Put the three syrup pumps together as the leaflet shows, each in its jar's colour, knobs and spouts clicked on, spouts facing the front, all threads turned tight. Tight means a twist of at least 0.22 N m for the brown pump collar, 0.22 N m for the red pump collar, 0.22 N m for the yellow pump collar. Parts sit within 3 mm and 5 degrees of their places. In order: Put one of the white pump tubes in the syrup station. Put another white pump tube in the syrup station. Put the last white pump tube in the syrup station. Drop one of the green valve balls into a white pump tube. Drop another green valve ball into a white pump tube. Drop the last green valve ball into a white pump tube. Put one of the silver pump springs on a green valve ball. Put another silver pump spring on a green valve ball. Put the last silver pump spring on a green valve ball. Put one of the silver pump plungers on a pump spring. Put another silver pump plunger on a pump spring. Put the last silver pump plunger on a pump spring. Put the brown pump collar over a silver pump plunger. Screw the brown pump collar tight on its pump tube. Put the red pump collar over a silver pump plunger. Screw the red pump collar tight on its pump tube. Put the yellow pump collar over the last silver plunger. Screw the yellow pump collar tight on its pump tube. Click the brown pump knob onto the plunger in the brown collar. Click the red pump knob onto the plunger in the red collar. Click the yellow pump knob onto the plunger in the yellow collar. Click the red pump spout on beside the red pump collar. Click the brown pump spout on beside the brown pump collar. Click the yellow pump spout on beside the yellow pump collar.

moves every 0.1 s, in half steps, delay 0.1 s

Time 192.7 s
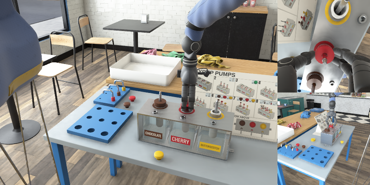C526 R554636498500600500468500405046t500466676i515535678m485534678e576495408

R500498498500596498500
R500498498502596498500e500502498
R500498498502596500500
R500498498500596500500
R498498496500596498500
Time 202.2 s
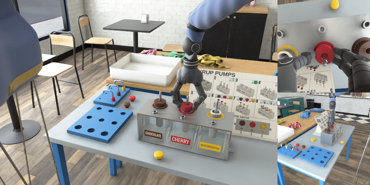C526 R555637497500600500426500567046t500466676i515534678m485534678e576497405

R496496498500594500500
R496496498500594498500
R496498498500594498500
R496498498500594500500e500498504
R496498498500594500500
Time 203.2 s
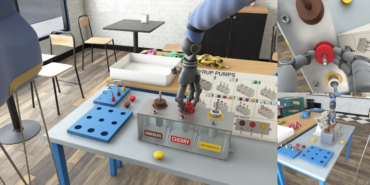C526 R554637497500600500580500560046t500466676i515534678m485534678e576498405

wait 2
R496496498500500500500
hold
Rt500516495i500487497m500487497
Rt500507498i500494499m500495499
R498498498500498500500t500499500i500501500m500501500
R498498498500496500500t500498500i500502500m500502500
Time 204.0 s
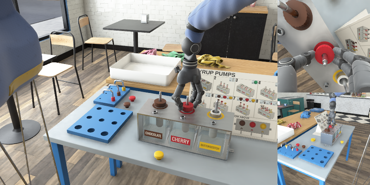C526 R554637497500600500586500551048t500465676i515535678m485535678e576498405

R498496498500496500500t500497500i500503500m500503500
R498498498500490500500t500497500i500504500m500504500e500496506
R498498498500482500500t500497500
R498496500500460500500t500497500i500502500
R498496496500436500500
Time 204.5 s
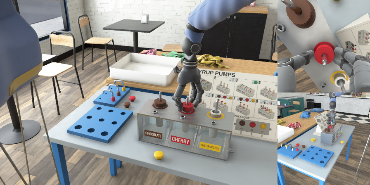C526 R554637497500600500576500565056t500461676i515540678m485539678e576497405

R498496496500418500500t500498500
R500498498500410500500
R500498500500408500500e501496508
R500496500500406500500
R500494500500406500500
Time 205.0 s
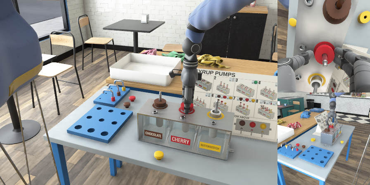C526 R554637497500600500503500600058t500459676i515540678m485540678e576497406

R500498498500406500500
R498498498500406500500
R498496500500406500500e500496506
R498496500500406500500
R498496500500406500500
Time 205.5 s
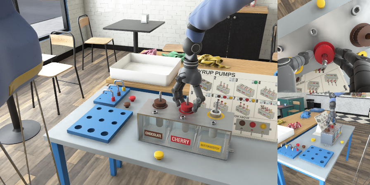C526 R555637497500600500425500566058t500459676i515540678m485540678e576496406

R498498500500406500500
R500496500500406500500e500498506
R498496500500404500500
R496496502502404500500
R496498500500402500500e500498506
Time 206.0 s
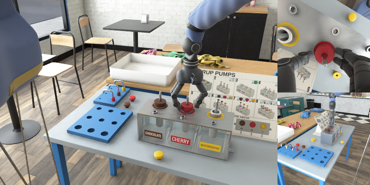C526 R555637498500600500402500483058t500459676i515540678m485540678e576496407

R498496498500402500500
R496496500500402500500
R496496498500402500500e500496506
R496496500500402500500
R496496500500402500500
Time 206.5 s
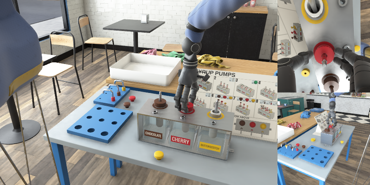C526 R555637498500600500454500411058t500459676i515540678m485540678e576495408

R494498498500402500500
R494496498500402502500e500498502
R496496498500402502500
R496496498500402500500
R496498496500402500500e500498504
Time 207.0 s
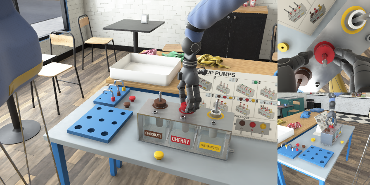C526 R554637498500600500543500410058t500459676i515540678m485540678e576495408

R496496498502404500500
R496496498500406500500
R496496496500406500500e500498502
R498496496500406502500
R498496496500428502500
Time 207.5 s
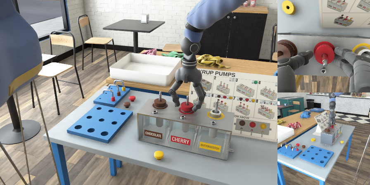C526 R554637497500600500597500477058t500459676i515540678m485540678e576494408

R498498496500466500500
hold
hold
Rt500504500i500496500m500496500
R498496498500502500500i500495500
R498496498500504500500t500504500i500495500m500496500
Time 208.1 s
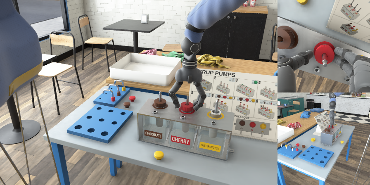C526 R554637497500600500600500492055t500461676i515538678m485538678e576494408

R496496498500506500500t500504500i500495500m500496500
R496498498500510500500t500504500i500501500m500496500
R496498500500522500500t500502500i500497500m500498500
R496496500500546500500t500509498i500491498m500492499e500498506
R498496500500568498500t500516496i500484497m500487497
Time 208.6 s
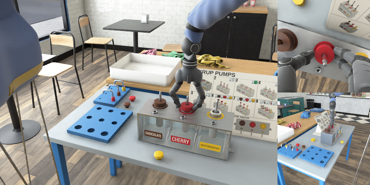C526 R554637497500600500598500478050t500464676i515536678m485536678e576494408

R498498500500584498500t500518495i500483496m500485496
R498498500500592500500t500520494i500483496m500484496
R498496500500594500500
R498496500500594498500i500483496e500502504
R498496500500594498500
